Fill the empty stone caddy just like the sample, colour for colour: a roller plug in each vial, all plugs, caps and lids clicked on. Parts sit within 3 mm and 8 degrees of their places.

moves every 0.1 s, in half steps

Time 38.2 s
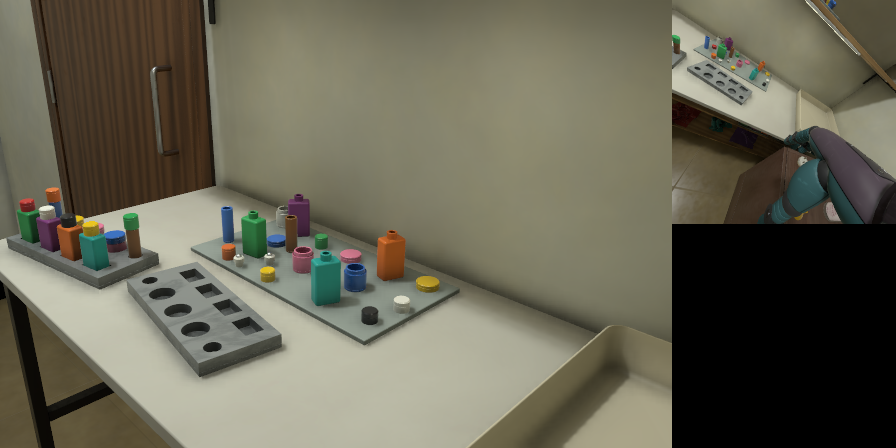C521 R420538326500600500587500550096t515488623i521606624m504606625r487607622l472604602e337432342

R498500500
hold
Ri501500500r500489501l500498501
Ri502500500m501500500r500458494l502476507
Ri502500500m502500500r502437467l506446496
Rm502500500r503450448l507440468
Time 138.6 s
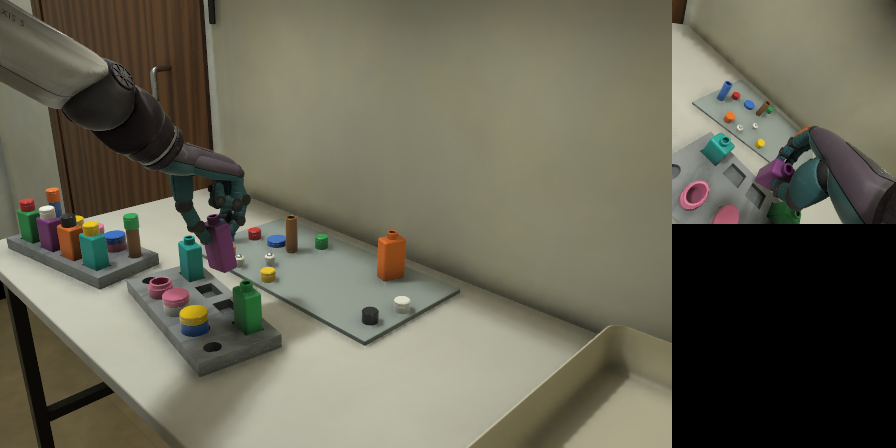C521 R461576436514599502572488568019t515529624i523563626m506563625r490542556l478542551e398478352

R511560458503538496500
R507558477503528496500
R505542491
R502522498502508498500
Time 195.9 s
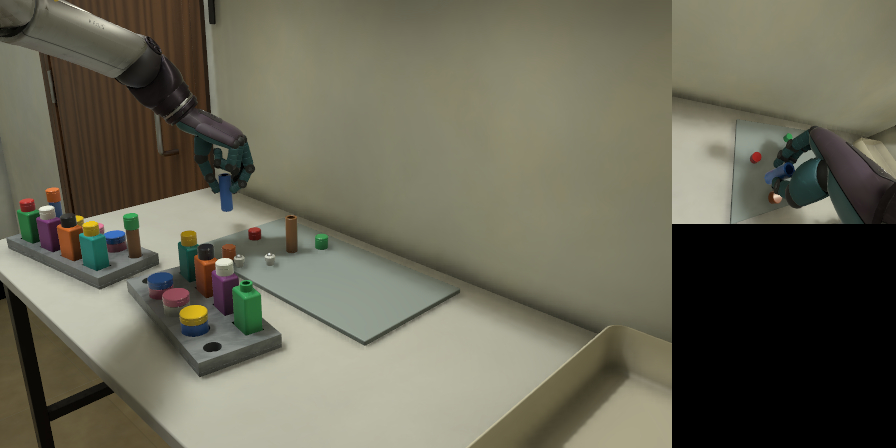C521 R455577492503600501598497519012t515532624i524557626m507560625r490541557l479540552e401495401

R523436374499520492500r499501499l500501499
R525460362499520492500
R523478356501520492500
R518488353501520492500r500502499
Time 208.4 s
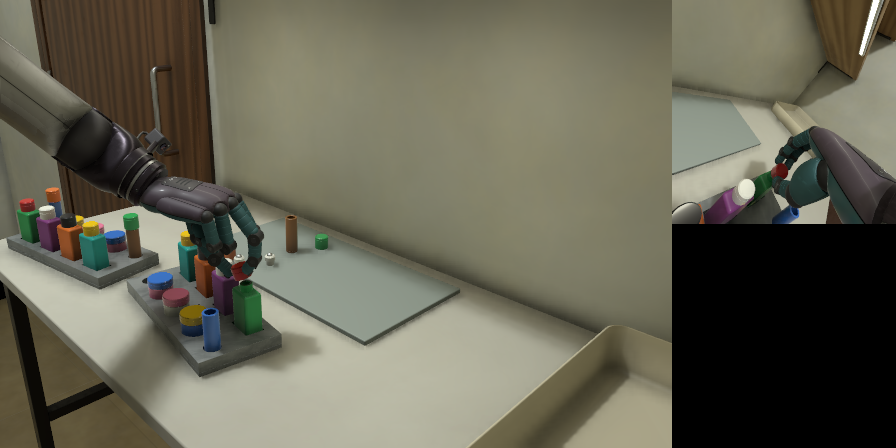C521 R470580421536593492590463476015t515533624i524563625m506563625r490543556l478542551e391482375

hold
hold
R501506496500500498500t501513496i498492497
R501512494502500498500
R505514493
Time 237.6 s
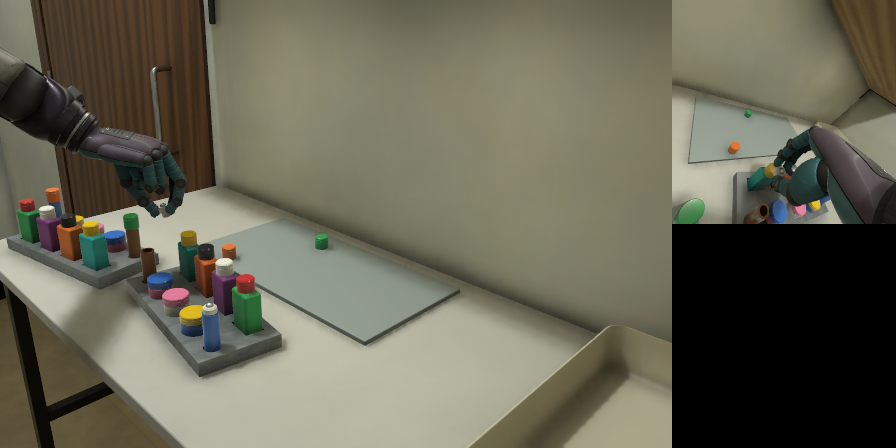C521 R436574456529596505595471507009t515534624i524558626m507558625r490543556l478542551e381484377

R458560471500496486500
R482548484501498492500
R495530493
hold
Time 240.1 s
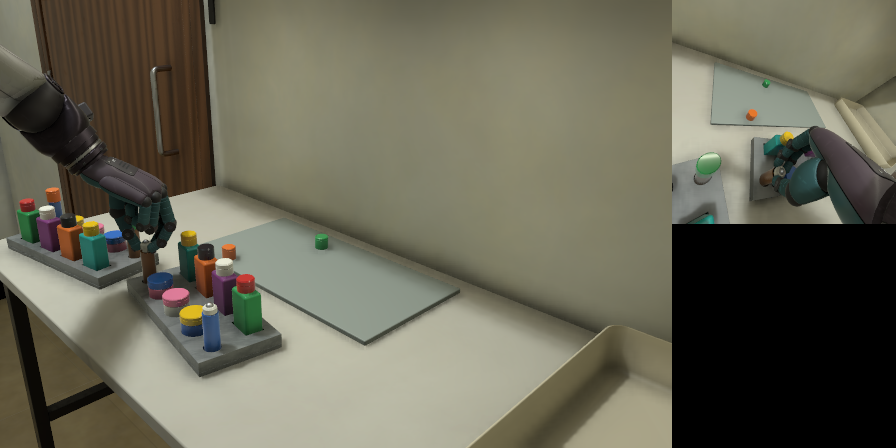C521 R432586453501600502600499509009t515534624i524558625m506558625r490543556l478542551e386483376

Rt501506498i499497499m500498499
R500498498496500502500t500501500i501500501m501500500
R500496498t500498500i501502500m501503500
R502494498t500497500i500503500m500504500
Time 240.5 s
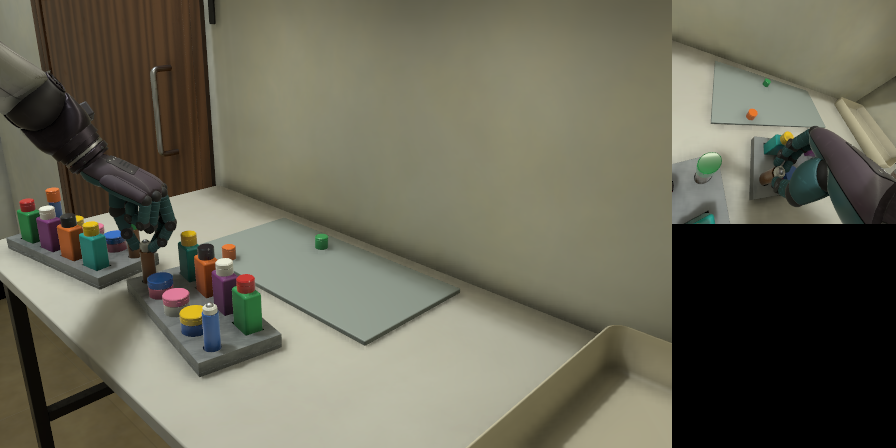C521 R432586453500600501600500509013t515532624i525559626m507560625r490543556l478542551e387483377

R502488498
R502478498
R501474496t500501500i500502500m500501500r500498504l501498502
R501480496t500501500r500499503l500499502
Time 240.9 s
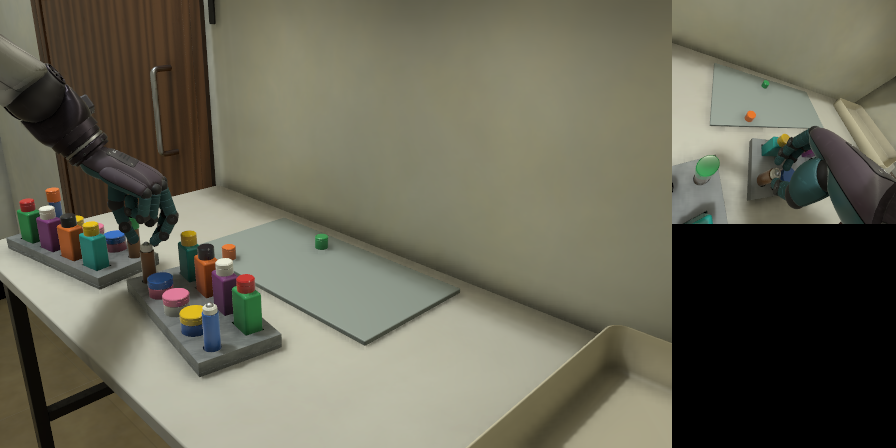C521 R432583452500600500600500509017t516531624i524562626m507562625r490542558l479541552e387482375

Rr500498507l500498505
Rr500499504
Rr500500504
Rr500500502l501500502
Rt499505500i499494500m500496500r500499503l501500503
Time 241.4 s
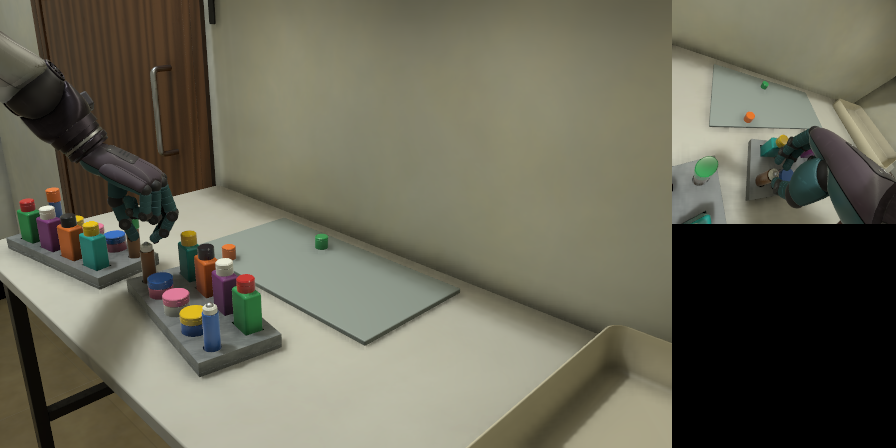C521 R432582452500600500600500509016t516531624i524563626m507562625r490541564l479539557e388482374

hold
Rt500505500i500493499m500495500
Rt500505500i500493499m500495500
Rt500504500m500495500
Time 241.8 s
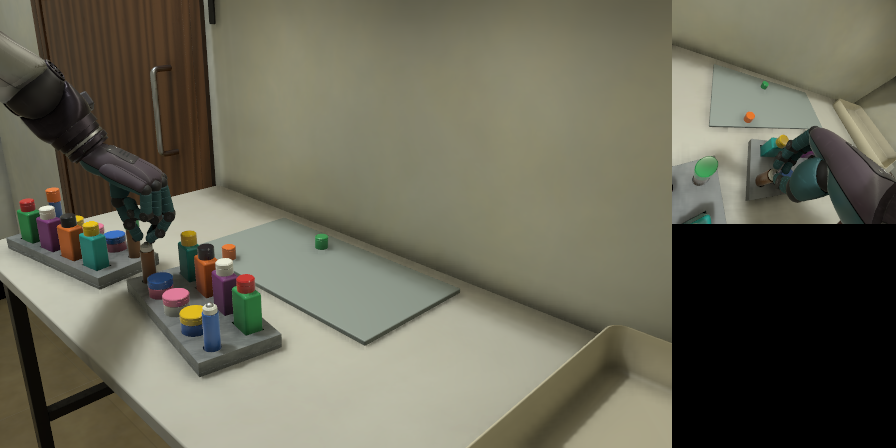C521 R432582452500600500600500509002t515538624i524554625m507556625r490540566l479539559e388482375

Rt500504500i500496500m500495500
Rt500505500i500497500m500495500
R500504498t501507498i499497499m499497499
R500510498t502517493i498492497m499492496r500500498l500500498
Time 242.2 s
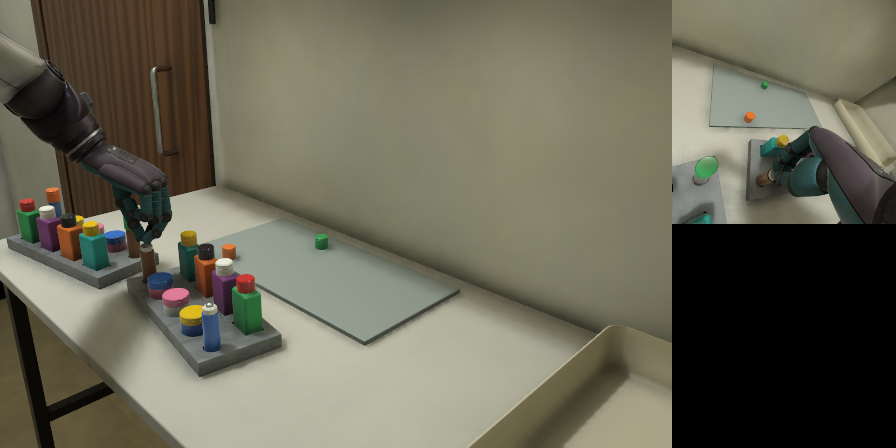C521 R432582452500600500600500509000t515542624i524551625m506551625r490540566l479539559e388482375

R500516498t502519492i497491496m499491495r500500497l501500497
R500520496t501509497i499495498m500496498r500500497
R500520496t500502500i500498500m500499500r500500497l501501497
R497524494t501511496i499493498m499495498r500500497l500500498
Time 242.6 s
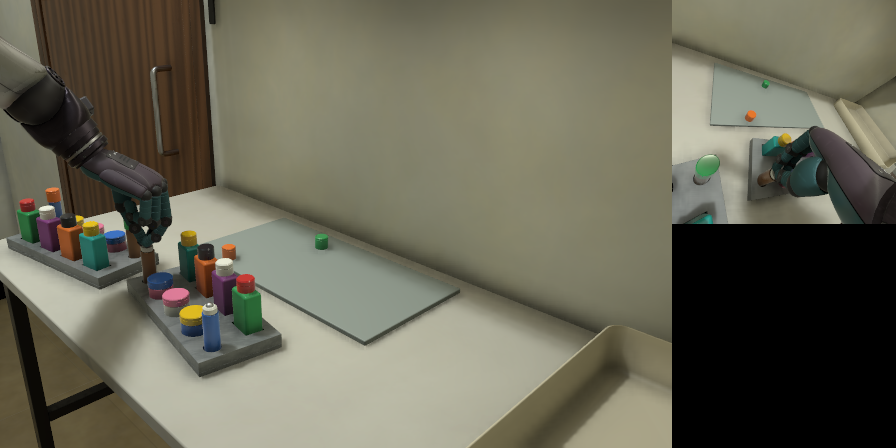C521 R432584452500600501600500509000t515544624i524551626m507550624r490540562l479540556e387482376

Rt502522490i496488495m499490495r500500497l500500498
Rt503525488i496486494m499489494r500500497l500500498
R501510496t502519491i497489495m499491495r500501498l500501498
R504498498t500514494i496492496m497495497
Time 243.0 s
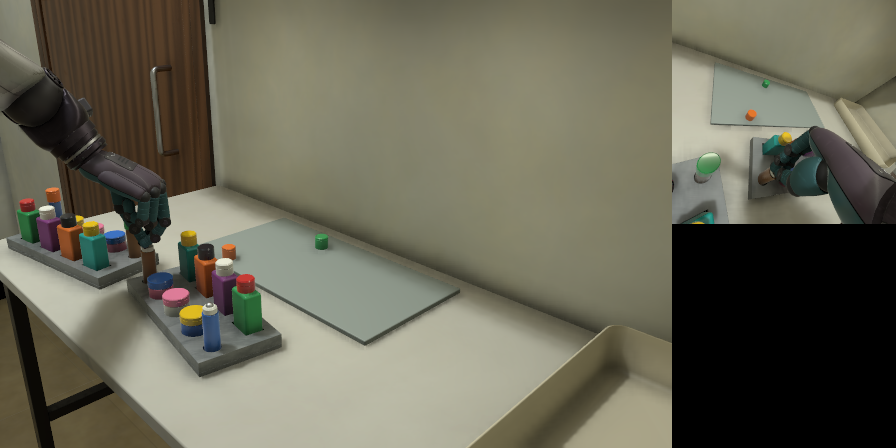C521 R432584452500600501600500509000t517546623i527549625m508550624r490540559l479540553e387482376

R504488500498500500500t499507498i496497499m498497499r499502500
R504482498t499504499i497497499m498498500r499501501l500500501
R502482498t500506498i498495498m500497499r500500502l500500502
Rt500507497
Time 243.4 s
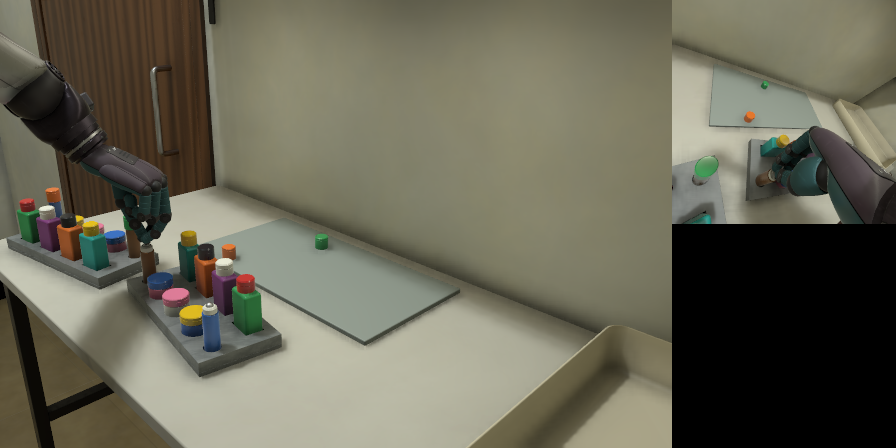C521 R432582452500600500600500509000t515544624i524551625m506550625r490541560l478541554e388482375

Rt501509497i498494498m500496498r500500501
Rt501511496i498494498m499495498
Ri498493497m499495497
hold
Rt501512495m500495497r500500499
Rt500505498i498496499m500498499r500501497l500501498
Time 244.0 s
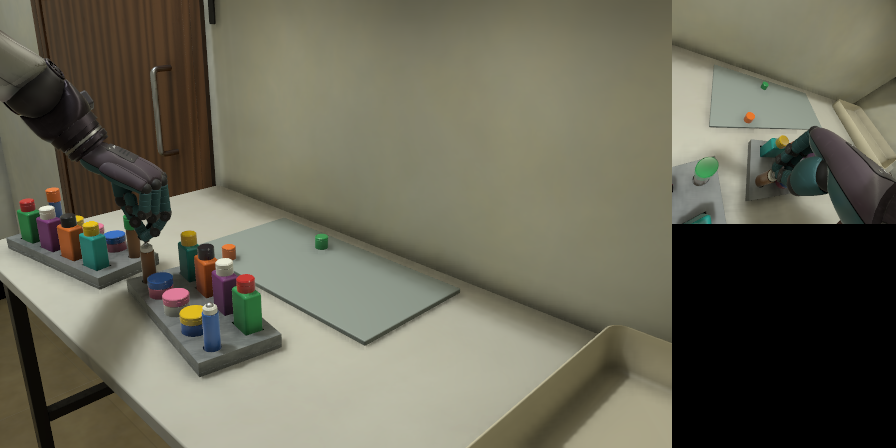C521 R432582453500600500600500509000t515545624i524550625m506550624r490541560l478541555e388482375

R502486498t500502499i499499500m500501500r500500498l500500498
R504464500t500491500i501509501m500510501r500500502l501499501
R524454515500502500500t500480501i501516501m500520502r500499502l500499503
R557460537500506500500t500477501i501518501m500517501r500499507
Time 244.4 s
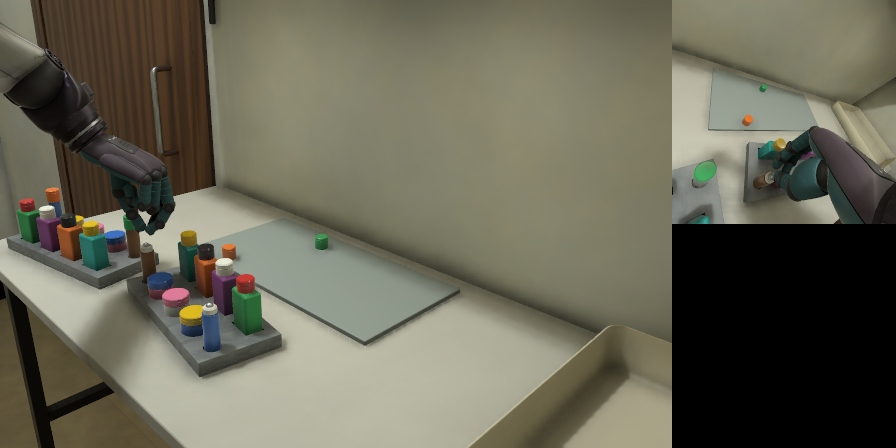C521 R433578453500600500600500509008t515536624i525558627m506560626r490541561l478540555e388481373

R590476559500510500500i499514499m500513500r500499505l500500502
R610488573500512500500t500493500r500500504
R618496576500514500500t500499500l500500502
R620498574502514500500l500500502
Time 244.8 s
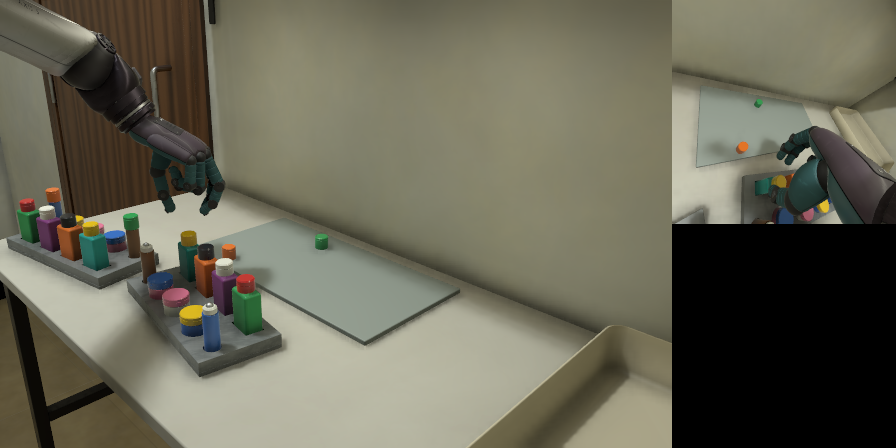C521 R448575464500600499600500503037t515521625i524572626m506573626r490540566l478540557e390486386

R622498572502514500500
R621500570502512500500
R621502570502512500500l501499501
R621510568502512500500
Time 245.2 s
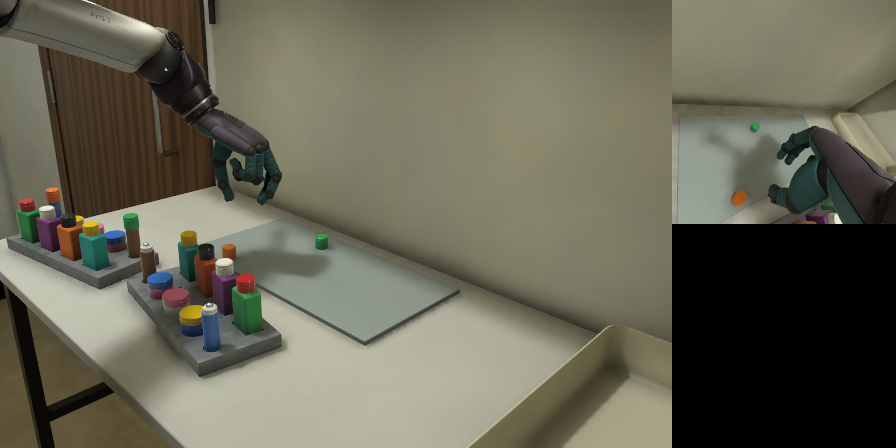C521 R468575476500600500600500495036t515521625i524572626m506573626r490540566l478540559e397495402

R621522564502512500500
R618538560502512500500
R605558552502512500500
R584580540502512498500
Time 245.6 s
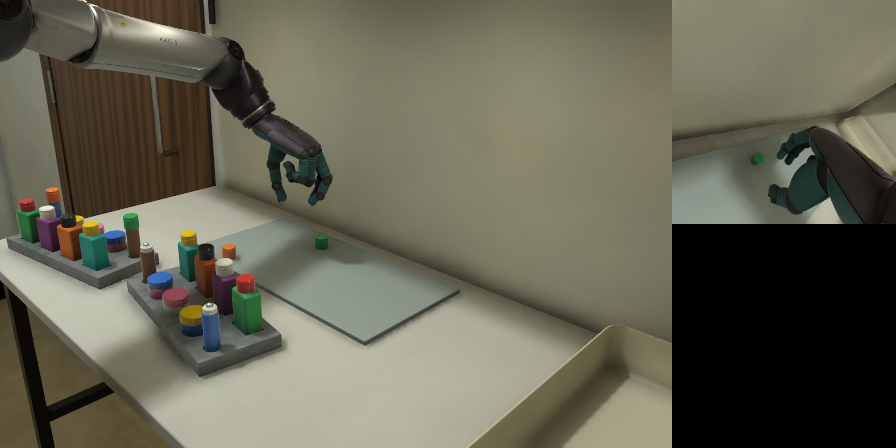C521 R487580487499600500599501488036t515521625i524572626m506573626r490540566l479539559e410509416

R556586525502510498500
R530580512502508498500
R512558503
hold
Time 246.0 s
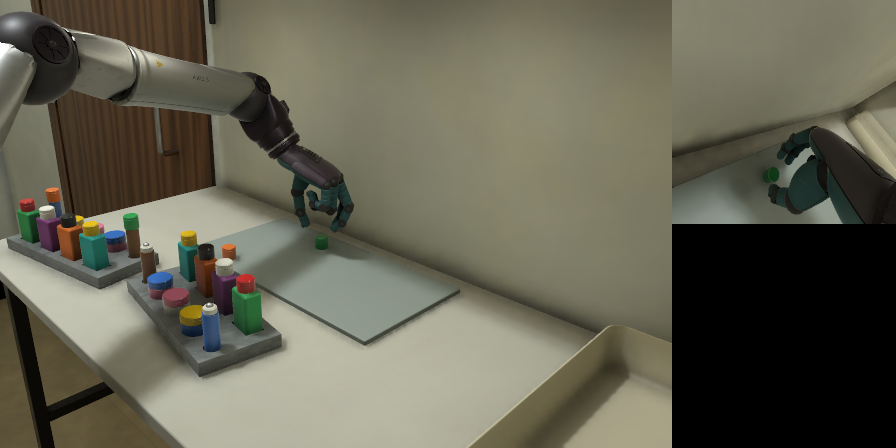C521 R494593491500600500599500483036t515521625i524572626m506573626r490540566l479539559e416519423

hold
R500502498500500500500
hold
hold
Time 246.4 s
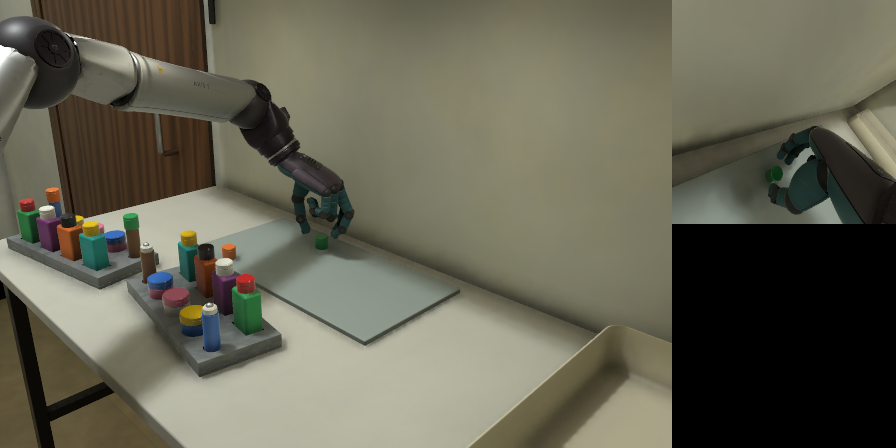C521 R494595491500600500599500483036t515521625i524572626m506573626r490540566l479539559e416520423

R501520496t500507500i500493500m500493500
R501536496t500513500i500487500m500487500
Rt500512500i500487500m500487500
R500514496t500503499i499498499m500498499
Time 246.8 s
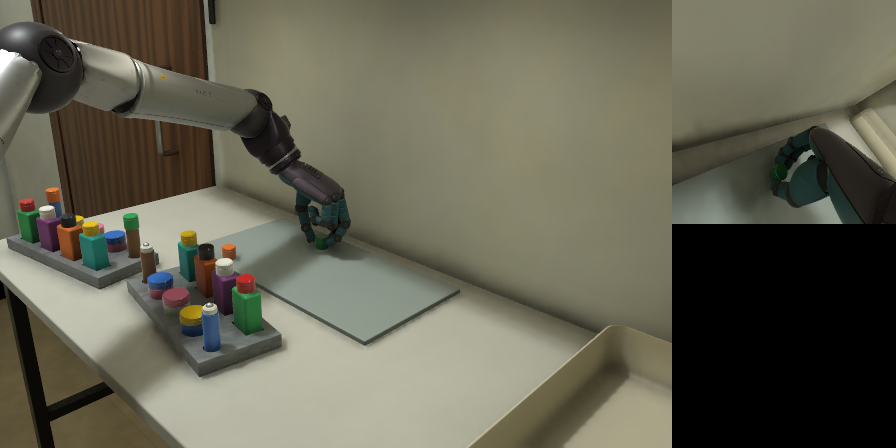C521 R495599491500600500599500483019t515530625i524563626m506564626r490540566l479539559e416522424

Rt500507498i499498499m500498498r500500499l500500499
Rt501513496i499496498m500496497r500500497l500500497
Rt501514496i499493498m500494498l501500497
Ri499493498m500493498r500500497
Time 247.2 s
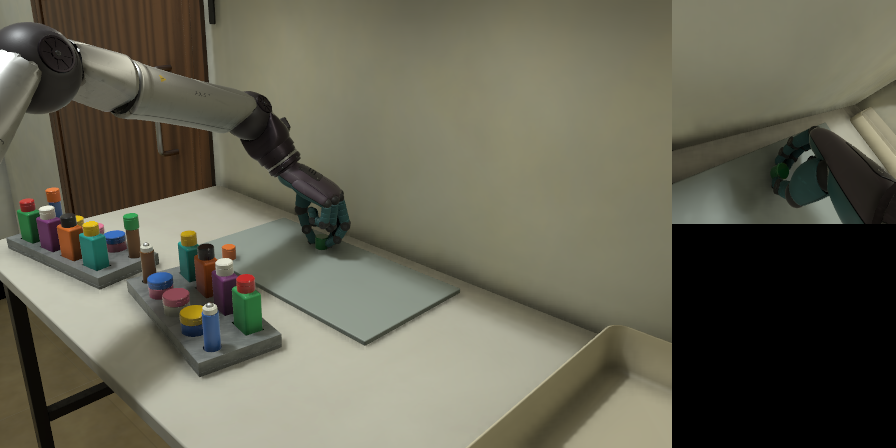C521 R495599490500600500599500483016t515532624i524562625m506563625r490540564l479539557e416521424

Rr500500497l501501498
Ri499493498l500500498
Rt501513496r500500497l500500498
Rr500500497l500500498
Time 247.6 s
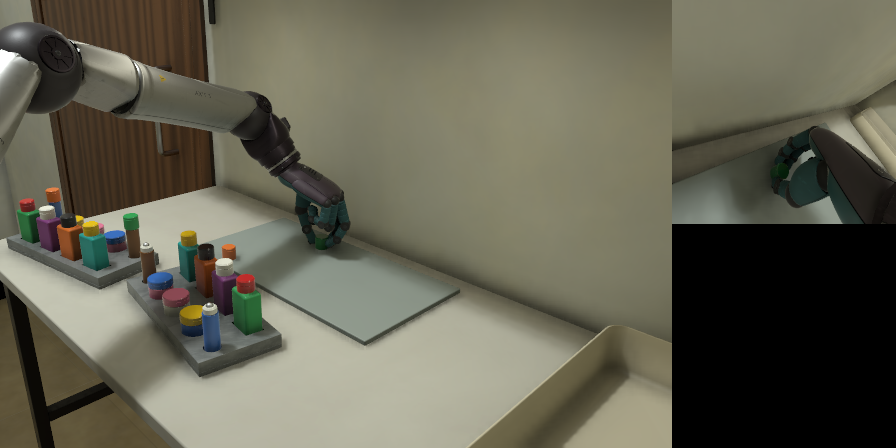C521 R495599490500600500599500483015t515532624i524562625m506563625r490540561l479539555e416521424

R500484498
R498458498500500498500r500501498l500501498
R489424493499500494500
R474394485499500490500
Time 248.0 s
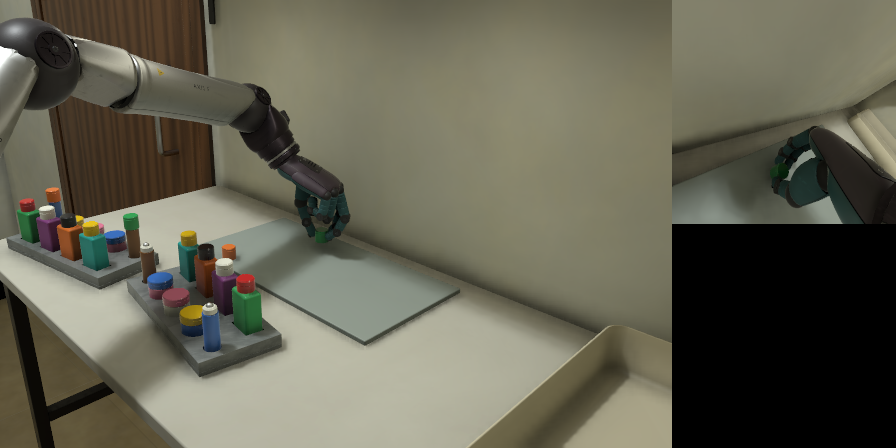C521 R494594490501600500599499483015t515532624i524562625m506563625r490541558l479540552e415519423

R450384474499500488500r499501498l500501499
R425390461498500486500
R401410450498500484500
R384436440498500484500r500502499
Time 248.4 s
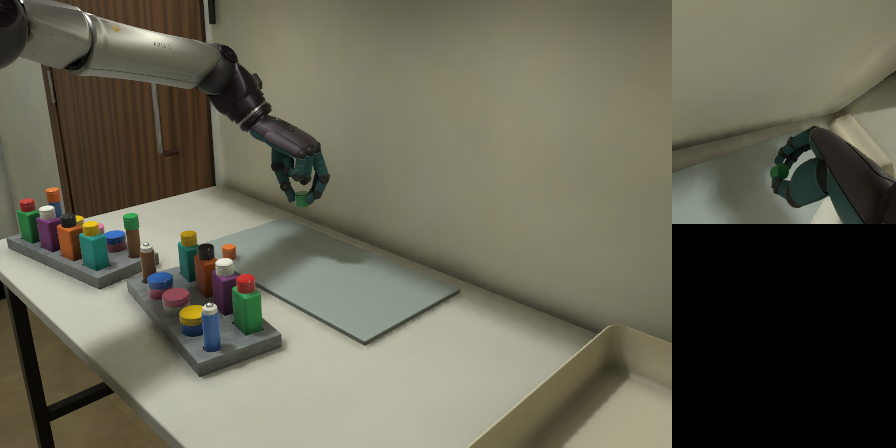C521 R484577485509600499598491483015t515532624i524562625m506563625r490542556l478541551e403507416

R375458433498500484500
R370478427498500486500
R370490423498500486500
R367498422496500486500
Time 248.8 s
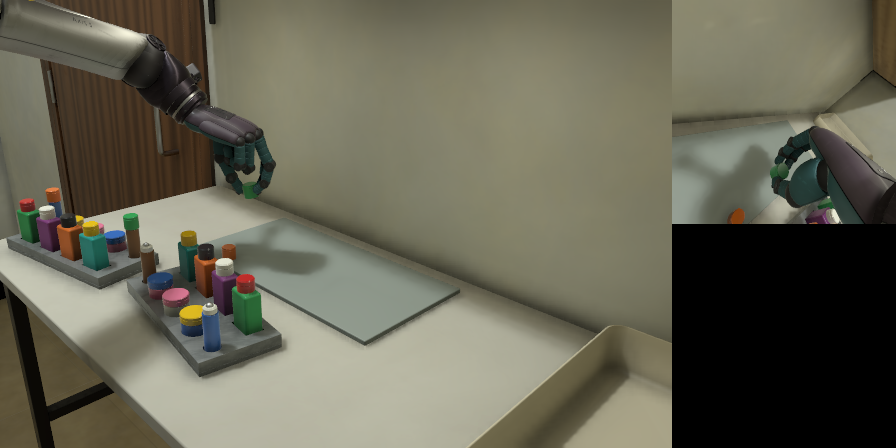C521 R464572475517598499597483483015t515532624i524562625m506563625r490543556l478541551e387496403

R369502419496500484500
R369508419496500484500
R375516419498500484500e451472425
R382526422498500486500
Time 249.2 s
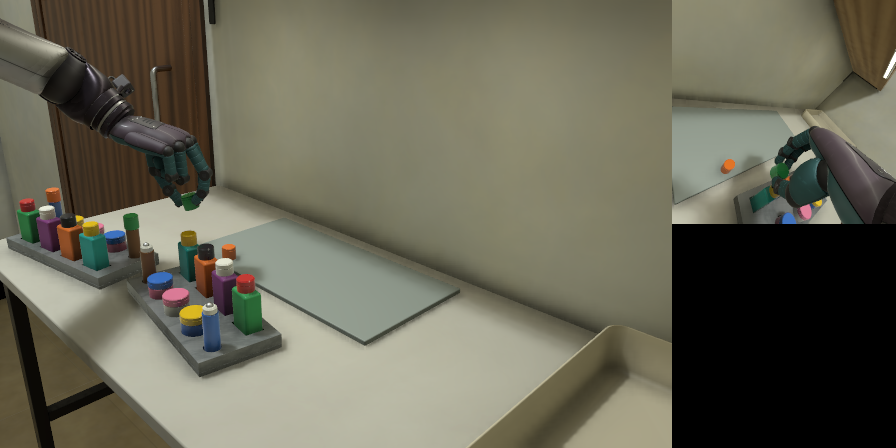C521 R443572462526597498595474484015t515532624i524562625m506563625r490543556l478541551e376490390

R403536433499500488500
R432544454497502490500
R462542472
hold
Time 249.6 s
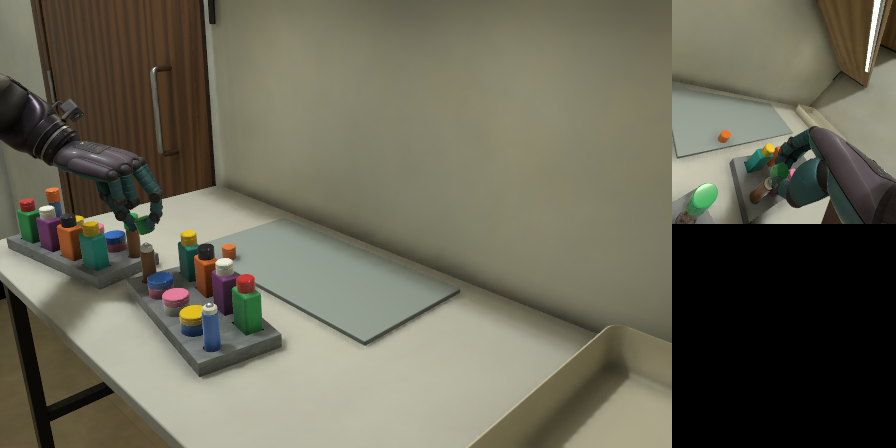C521 R430579454532595497593468484015t515532624i524562625m506563625r490543556l478541551e371490385

hold
R500502496500500500500
R500500498
hold
hold
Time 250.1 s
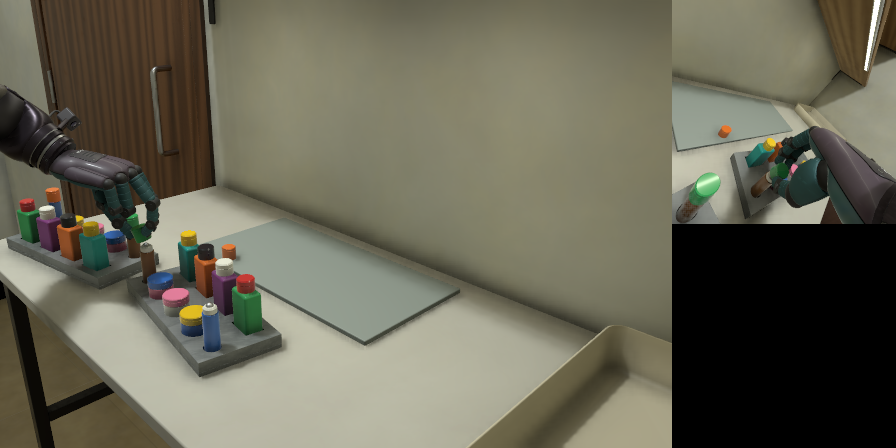C521 R430581453532595496593468484015t515532624i524562625m506563625r490543556l478541551e370490386

R500508498
R502514498
R504514498
R508508497
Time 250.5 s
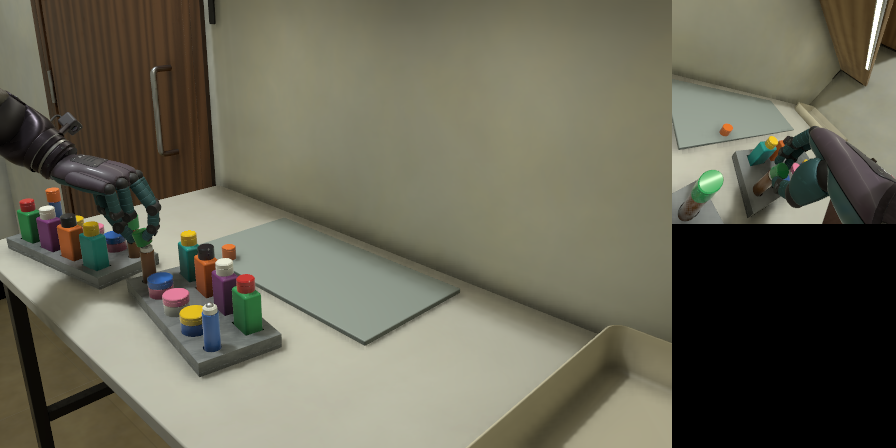C521 R430582453532595496593468484015t515532624i524562625m506563625r490543556l478541551e369491387

R508504497500500502500
R507502495501500506500
R507502495502500516500
R507502495505500528500
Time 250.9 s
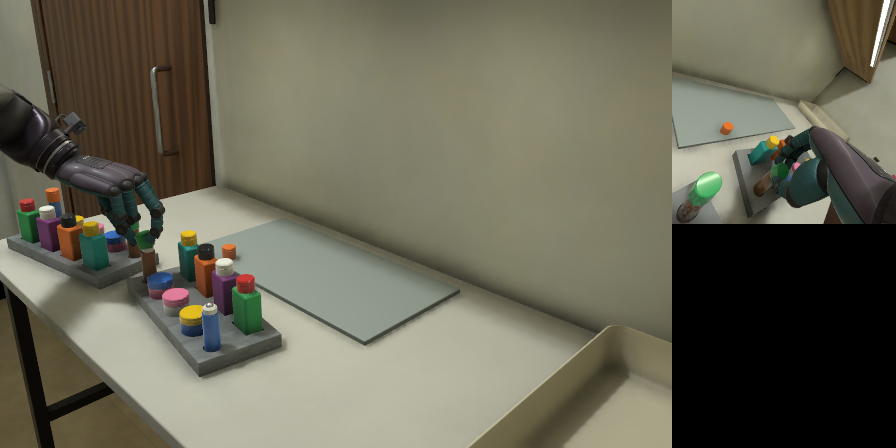C521 R431583453528596497595472483015t515532624i524562625m506563625r490543556l478541551e370490387

R510502497507500537500
R512502497507500541500
R510500497506500535500
R506500497505498528500
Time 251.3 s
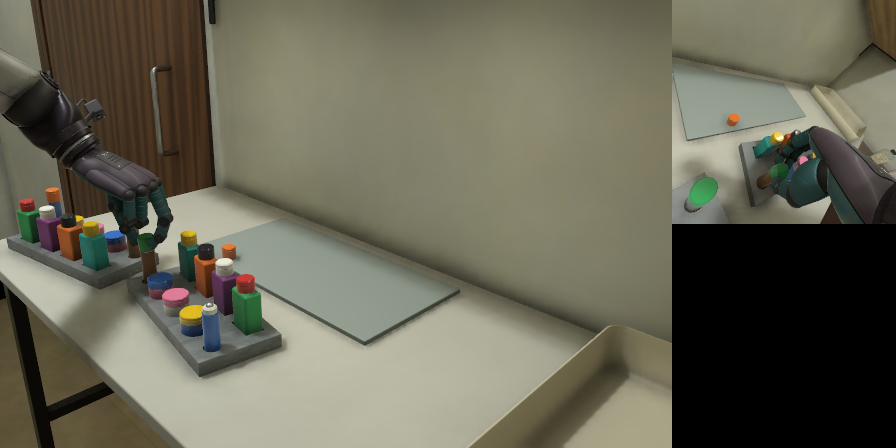C521 R432584453507600500598493483015t515532624i524562625m506563625r490543556l478541551e378487383

hold
R502500498503500508500
hold
hold
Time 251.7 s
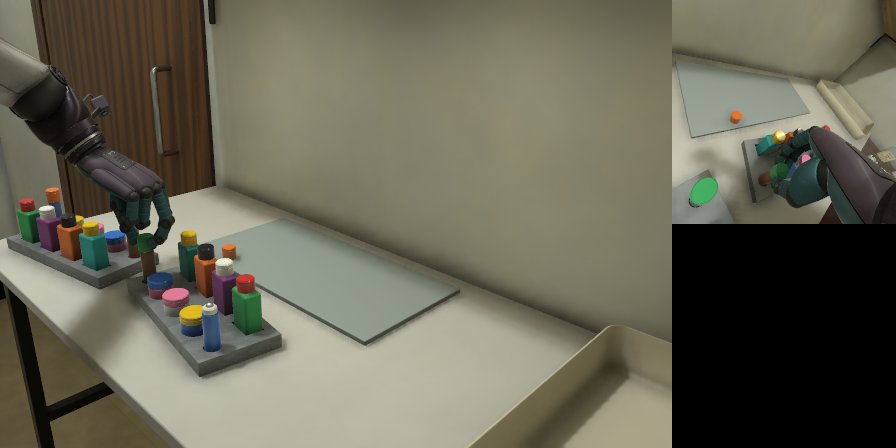C521 R432584453502600502599498483015t515532624i524562625m506563625r490543556l478541551e381486382

hold
hold
hold
R501500496
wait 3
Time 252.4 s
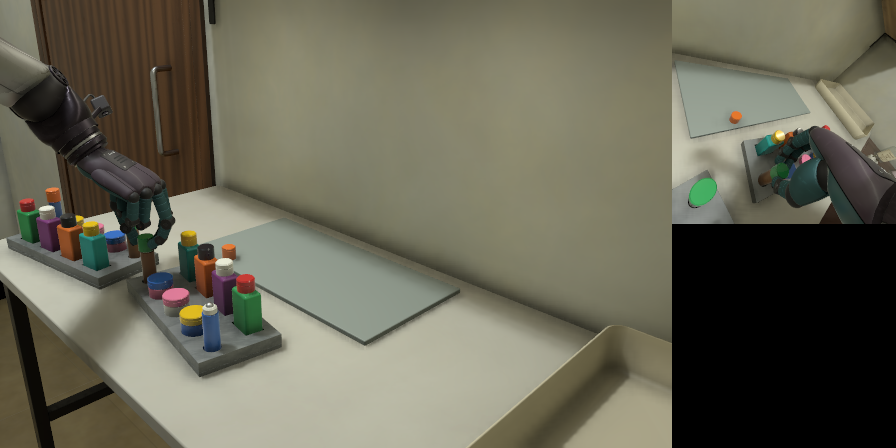C521 R432584453502600502599498483015t515532624i524562625m506563625r490543556l478541551e381486382

Rt501510498i499495499m500494498
R500498496t500503499i500498499m500498499
R500494496t500499500i500501500m500501500
R500490498t500497500i500503500m500504500
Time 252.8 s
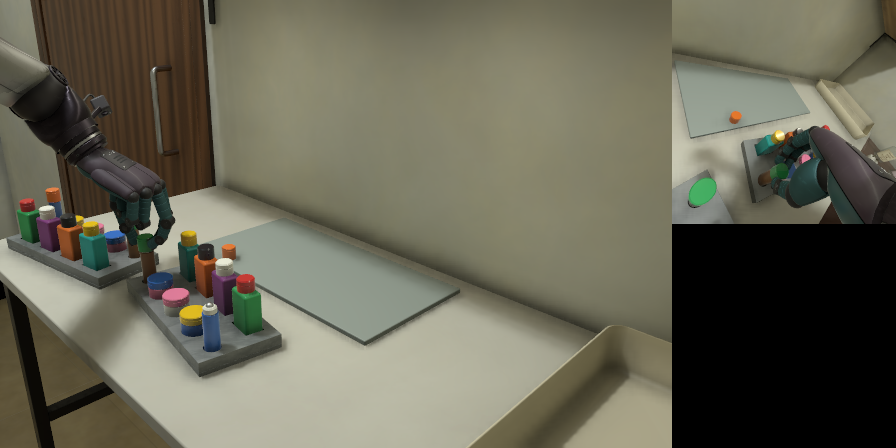C521 R432584453502600502599498483017t515531624i524563625m507563625r490543556l478541551e381485382

R502476498t500496500i500505500m500505500
R504464498500500498500t500493500i500508500m500507500r500498504l500500503
R509464495497500494500i500505500m500504500l500499503
R517472492497500490500r500498507l501498506
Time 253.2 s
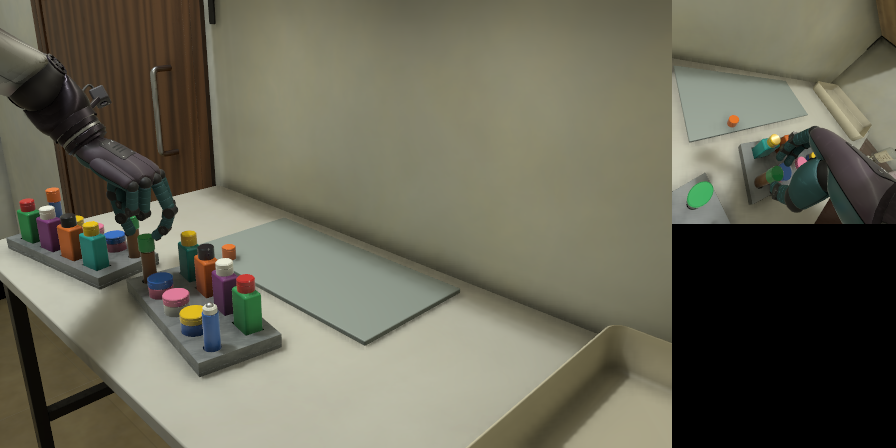C521 R432580452503600501598497483031t515524624i524570625m507570625r490541559l478541553e382484380

R525484489494500487500i499500500r500500504
R531492488496500484500r500500504l500500503
R527502489497500488500l500500502
R517510492497500492500r500500502
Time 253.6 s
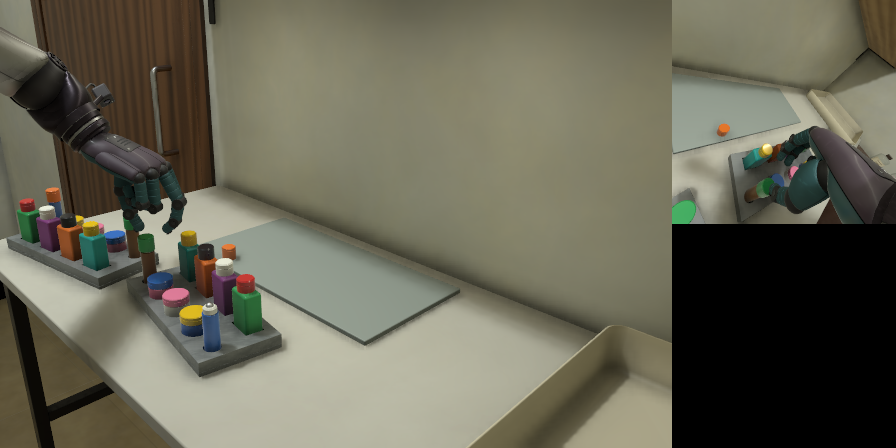C521 R437578451510599499598490483032t515523624i523570625m507570625r490541564l478540558e381485380

R507518495
R500522496r500499501l501500501
R496522497r500499501
R495526495
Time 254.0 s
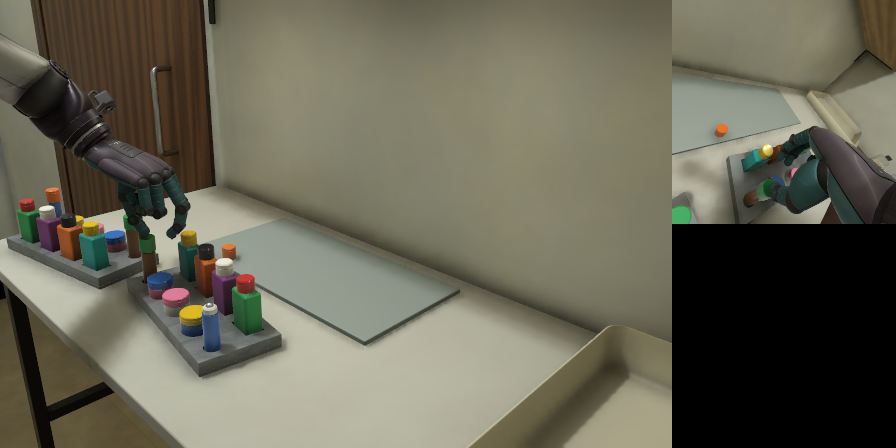C521 R437580451512599498598488483030t516525624i523570625m507570625r490540566l479539559e380485382

R498526496t499497501
R500522496
R504508498t499493502
R508496497t499491502
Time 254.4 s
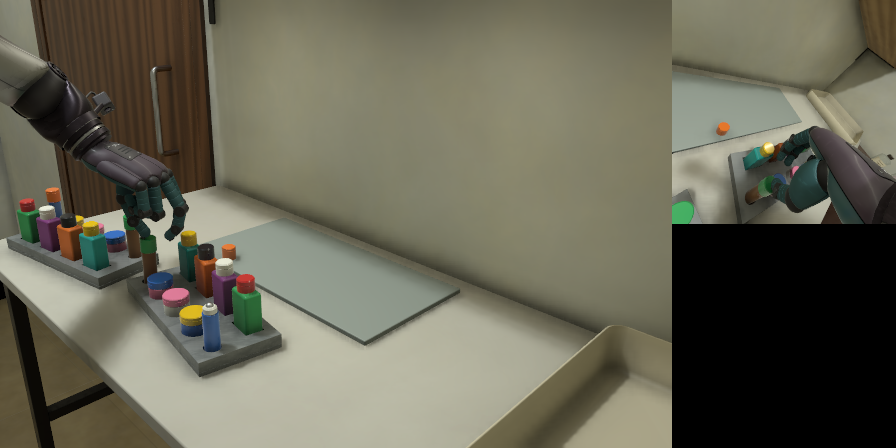C521 R437580451511599499598489483026t516529623i523570625m507570625r490540566l479539560e380485382

R508488497t499490503
R506484497t499491502
R502486498500500498500
Rt500501500
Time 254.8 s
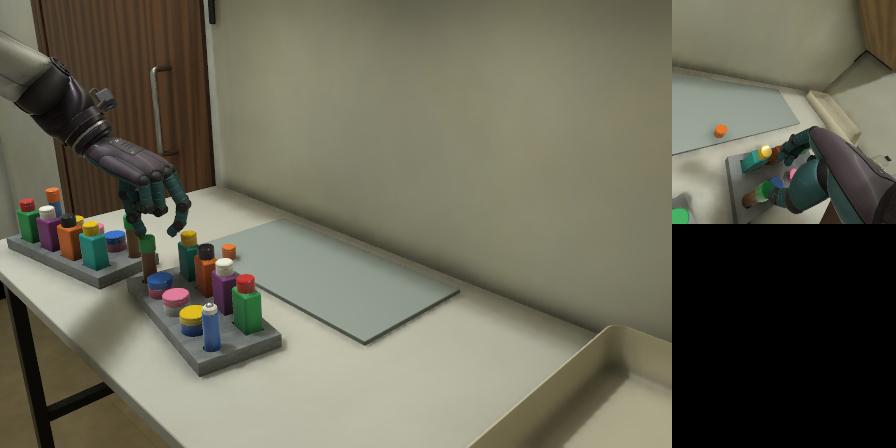C521 R438578451511599498598488483037t514519625i523570625m507570625r490540566l479539560e381485381

Rt500504499
hold
Rt500503499
hold
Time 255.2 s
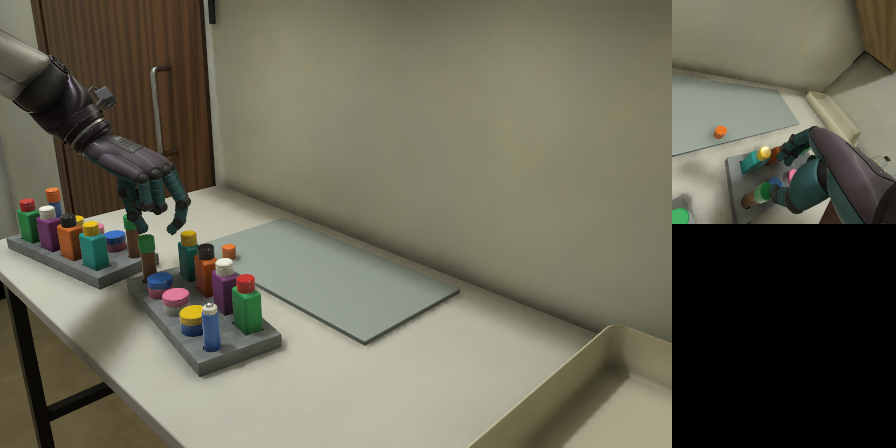C521 R438578451512599498598488483033t515523625i523570625m507570625r490540566l479539560e381485381

hold
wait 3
R509488511500498502500t500498500i500502500m500502500
R522480528
R539478556501496506500
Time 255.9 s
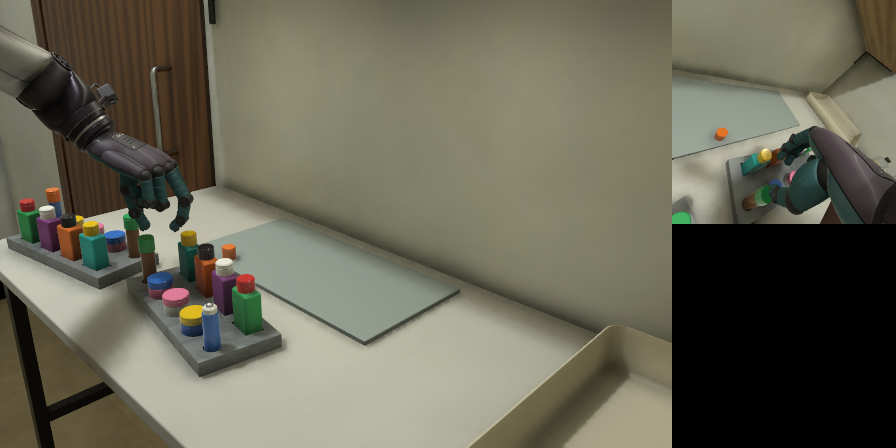C521 R439577452511599498598488484035t515522624i523572625m507572625r490540566l479539560e381485382

R554486576501494508500
R566496593501494510500
R570508598503492510500
R568532592503494510500
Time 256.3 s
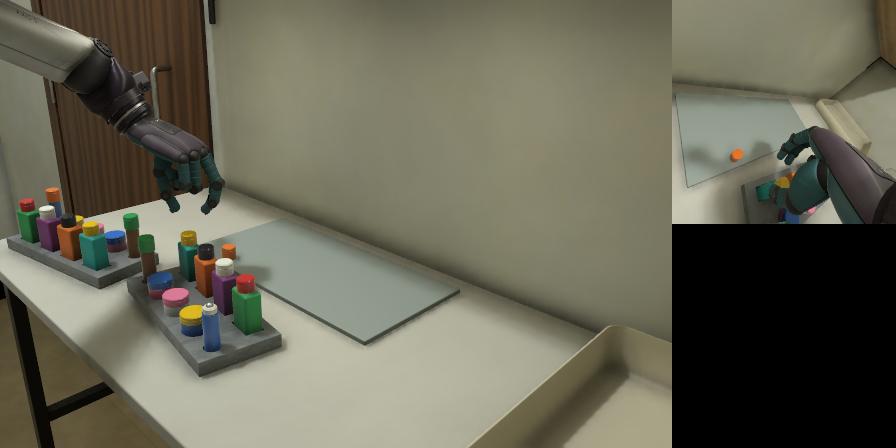C521 R448575466507600498599493486036t515521624i523572625m507572625r490540566l479539560e384490393

R558556580503492510500
R543578557503492508500
R528588535503494508500
R514582516503496506500
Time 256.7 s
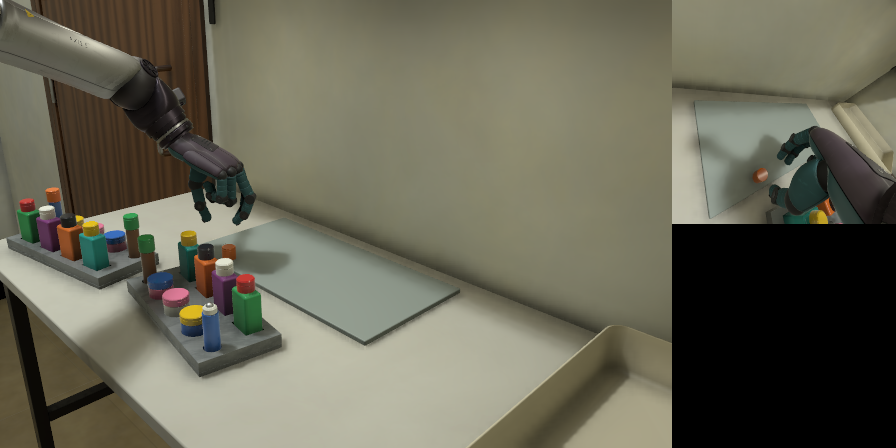C521 R456584477502600499599498490036t515521624i523572625m507572625r490540566l479539560e389498406

R505566505
R502540500
R500520498
hold
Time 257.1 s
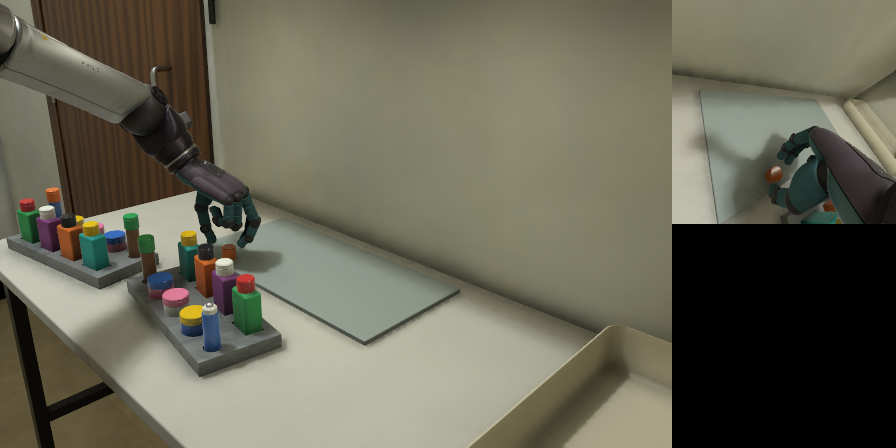C521 R457595479500600500600500491036t515521624i523572625m507572625r490540566l479539560e390502410

hold
hold
R500518498t500506500i500494500m500494500
R500534496t500512500i500488500m500488500
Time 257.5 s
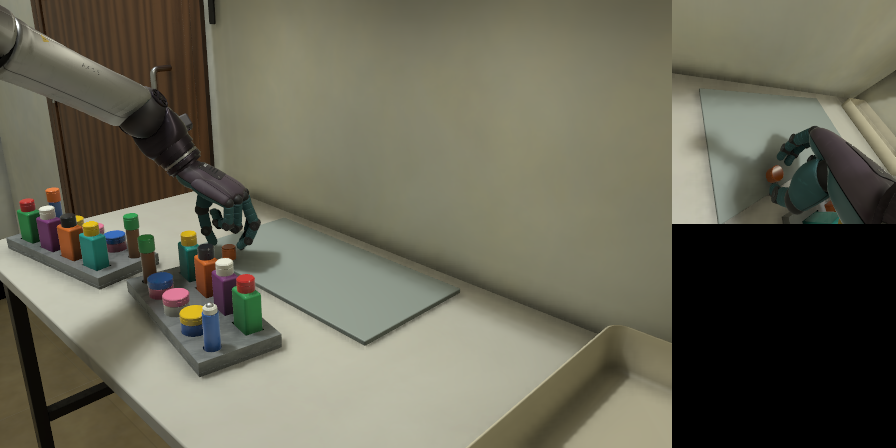C521 R457596479500600500600500491030t515524624i523569625m507569626r490540566l479539560e390502410

Rt500512500i500488500m500488500
R500514496t500503500i500497500m500499500
Rt501504499i500499499m500499499r500500499l500500499
Rt501510496i499496498m499496497r500500497l500500497
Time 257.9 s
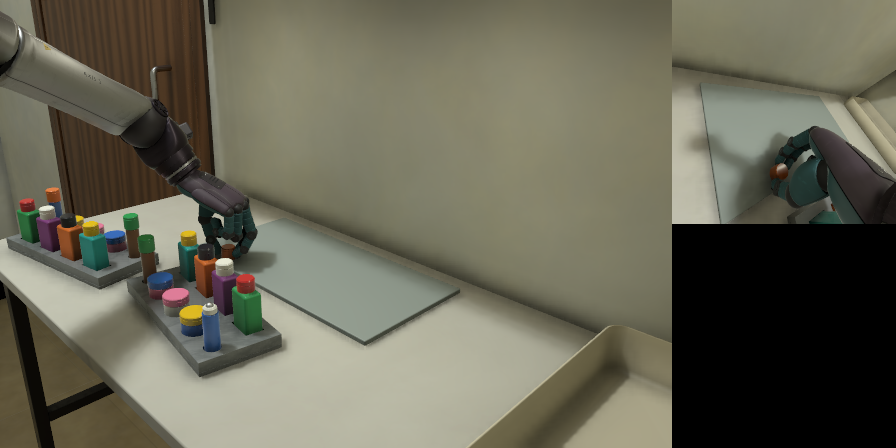C521 R457599479500600500600500491018t515531624i524563625m507563625r490540565l479539559e390503412

Rt502513496i499494498m499493497
Ri499494498r500500497l501500497
Rt501512497i499492498r500500497
Rl501500498
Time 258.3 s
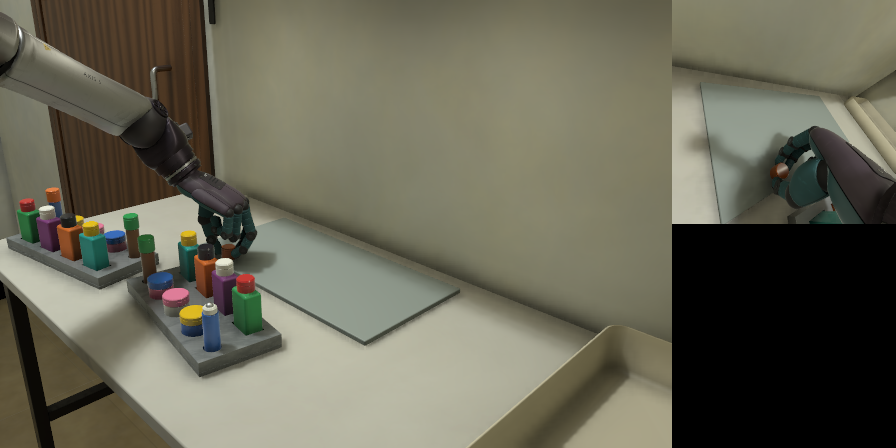C521 R457599479500600500600500491015t515532624i524562625m506562625r490540561l479539555e390503412

Ri499493498r500500497l500500498
Rl500500498
R500484498
R500460496500502498500r500501498l500501498
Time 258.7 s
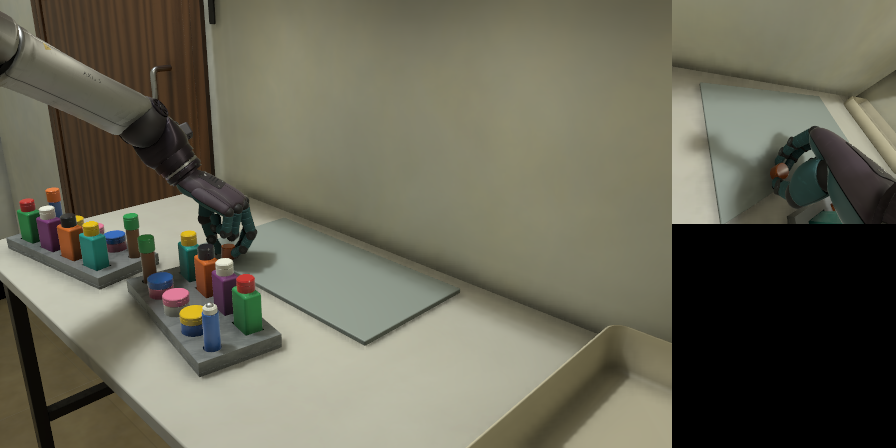C521 R457599479500600500600500491015t514532624i524562625m506562625r490540559l479540553e390503412

R501428488499506494500
R503402475497512490500
R506388453497518488500r499501499l500501499
R509392428496520486500
